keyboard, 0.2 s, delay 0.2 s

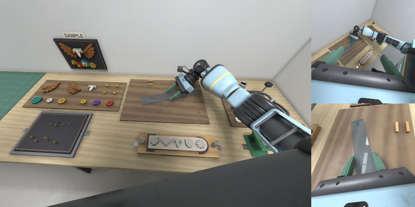R 81 509 477, -71 68 -19, -26 0 97, 50. L -117 5 206, 66 64 41, 53 0 -85, 110. Base. Head -11 51. Camera 534, 0 78 63, 100 0 0

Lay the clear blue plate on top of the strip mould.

R> r38 s7 e2 x6
